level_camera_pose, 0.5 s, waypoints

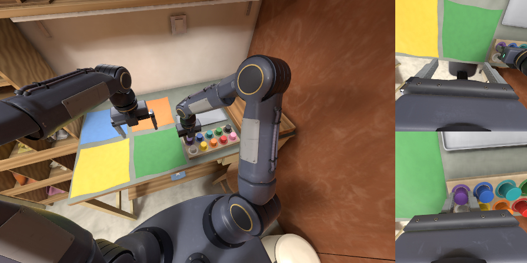R -41 625 420, 0 100 0, 94 0 33, 31. L -223 446 342, 0 100 0, 94 0 34, 110. Base. Camera 675, 0 80 60, 100 0 0
R490656355500600500594500533031 L444612336500600500594500534110 B500500500

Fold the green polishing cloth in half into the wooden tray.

R490655355500600499594500533046 L444613336500600500595500533106
